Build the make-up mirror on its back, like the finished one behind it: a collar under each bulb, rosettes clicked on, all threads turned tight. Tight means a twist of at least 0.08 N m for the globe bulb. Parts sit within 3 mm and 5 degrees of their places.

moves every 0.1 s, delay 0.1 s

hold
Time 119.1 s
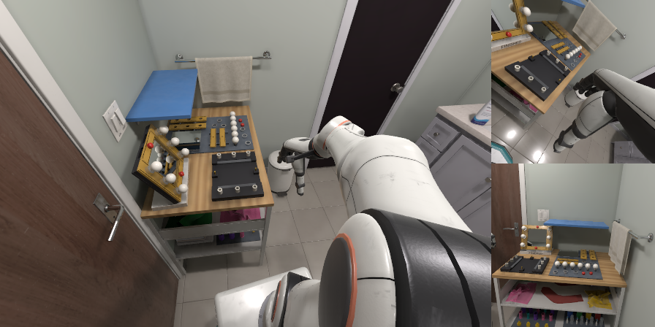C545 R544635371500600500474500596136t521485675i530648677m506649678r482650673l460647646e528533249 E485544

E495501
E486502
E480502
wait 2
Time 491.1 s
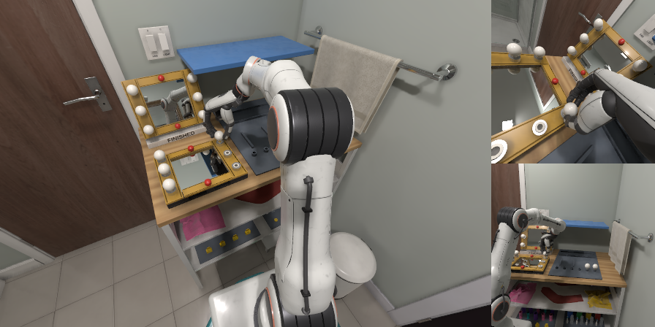C545 R476622412495600497409496541031t521540676i534592678m509594678r486561579l469560572e525541305 E480545

Rt500498500i500502500m500502500
Rt500494500i500506500m500506500r500499502l500499502
Rt500493500i500507500m500506500
Rr500497509l501497507
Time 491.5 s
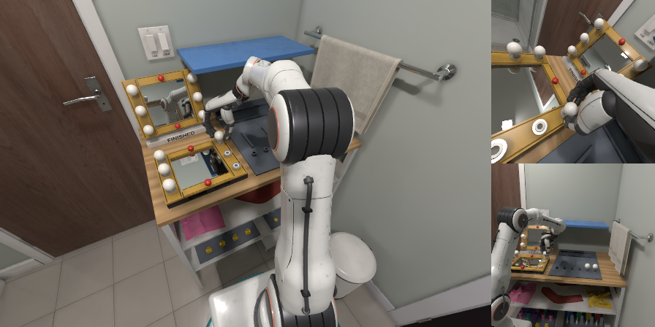C545 R476623412495600497409497541041t521536676i534597678m509599678r486560580l468559573e525541305 E480545

Ri499503500r500498506l502496506
Rl501498507
R499498499501500498500r500500503l501500505
R498498500502500496500l500501504
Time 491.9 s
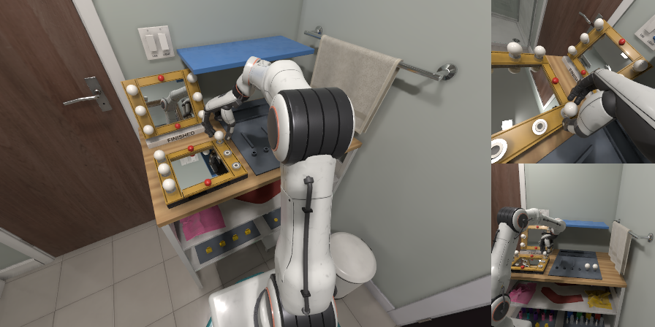C545 R476623412495600497409497541048t521532676i534602678m509601678r486558587l469555580e525541305 E480545

R498497500503500497500r500500503l501500503
R499498499502500498500t500499500r500500503
Rr500500503
Rr500500503
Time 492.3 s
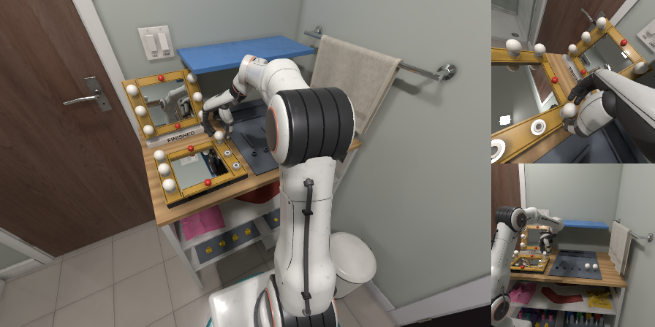C545 R475622412500600500409500541049t521532676i533602678m509601678r486558592l470556584e524540303 E480545

hold
hold
hold
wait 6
R501499499500489500500
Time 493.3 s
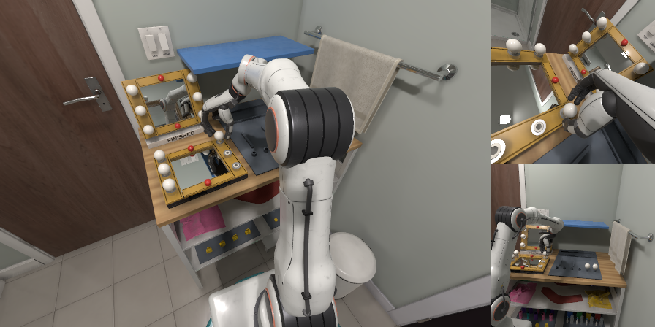C545 R475622412499600500409500541049t521531676i533602678m509601678r486558594l470556584e524540303 E480545

R501499499500477500500t501502500i500497500m500498500
R500500500500467500500i500498500m500499500
R500500499500462500500t501508499i500496499m500496499r500500497l500500497
R501500499499465500500t500503500i500496500m500496500r500499500l500500501
